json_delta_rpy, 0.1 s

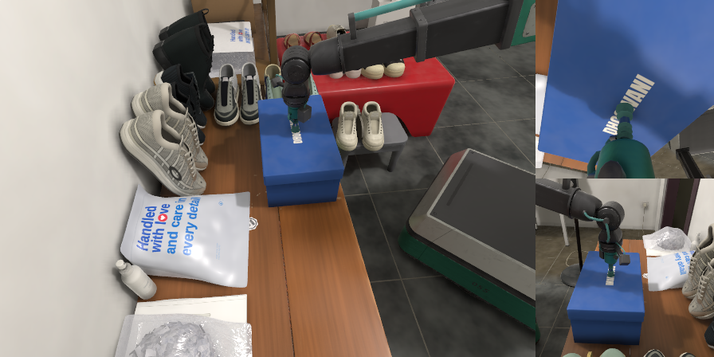R 624 411 558, 0 0 -100, -6 -100 0, 0. Camera 238 917 1101, 46 -46 -76, -75 -66 -6

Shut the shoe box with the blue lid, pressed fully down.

{"arm": {"position": {"x": 0.0, "y": 0.0, "z": -4.6}}}
